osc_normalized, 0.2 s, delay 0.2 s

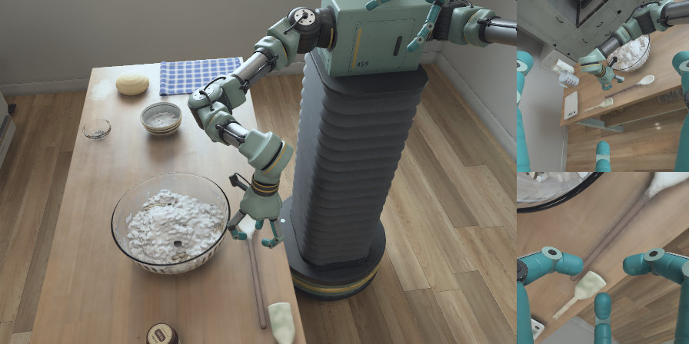R 557 -423 1064, 14 -15 -98, -12 98 -17, 44, tips 0 -30 133, 26 15 133, -26 15 133. L 326 -99 1482, 27 -87 -41, -96 -19 -22, 142, tips 0 82 147, 71 -41 147, -71 -41 147. Camera 1132 -502 1891, -68 10 -72, 14 99 0

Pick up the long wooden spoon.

[-0.027, -0.003, -0.108, -0.006, 0.045, -0.058, 0.38, 0.000, 0.000, 0.000, 0.000, 0.000, 0.000, 0.000, 0.000, 0.000, 0.000, 0.000, 0.000, 0.000, 0.000, 0.000, -1.00, 0.000, 0.000, 0.000, 0.000, 0.000, 0.000, 0.000, 0.000, 0.000]
